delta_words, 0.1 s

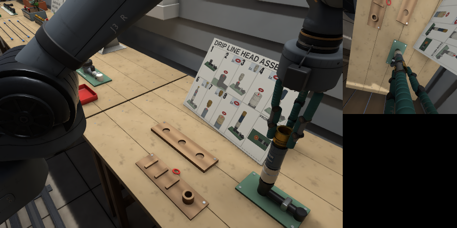R 244 339 382, -1 100 0, -27 0 96, 36. Base. Camera 557, -1 59 81, 100 2 0

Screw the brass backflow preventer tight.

R right 0 cw 1 close 6 B500500500
